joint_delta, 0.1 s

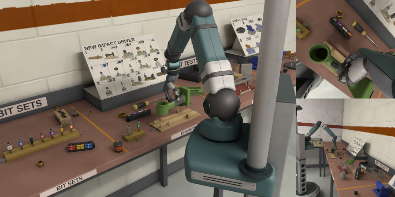R joints 55 32 101 47 -21, 323 -375 109, -50 34 -80, 66 -45 -61, 30, tips 15 21 124, 21 67 125, 4 66 125. Torso joints 755. Base. Camera -27 878 690, 34 -85 -40, -94 -35 -4

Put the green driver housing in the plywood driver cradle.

R502519503476498485t503527491i499483494m500491497 B500500500
